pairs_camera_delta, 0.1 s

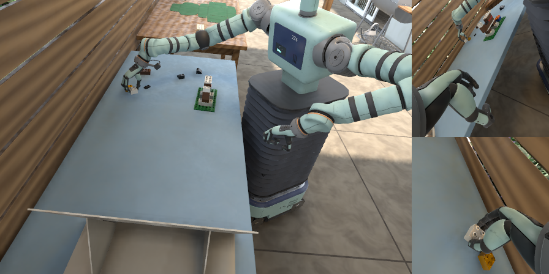R -332 -219 1236, -9 76 65, -85 28 -45, 26, tips 13 20 104, 17 58 106, 4 59 105. L 241 35 943, -9 76 64, 88 36 -31, 26, tips 14 -13 91, 13 -66 91, 5 -36 62. Base. Camera 1448, 9 -76 -65

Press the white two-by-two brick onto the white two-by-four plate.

R: position x=+44 y=-12 z=-1 rotation rx=+0.4 ry=-5.2 rz=-5.3 grip=-15 thumb thumb_x=+3 thumb_y=+24 thumb_z=-8 index index_x=-1 index_y=-19 index_z=-6 middle middle_x=+0 middle_y=-9 middle_z=-3 | L: position x=+0 y=+0 z=+0 rotation rx=-0.1 ry=+0.0 rz=+0.0 grip=+1 thumb thumb_x=+0 thumb_y=+0 thumb_z=+0 index index_x=+0 index_y=+0 index_z=+0 middle middle_x=+0 middle_y=+0 middle_z=-1 | base forward=+0 left=+0 turn_left=+0.0
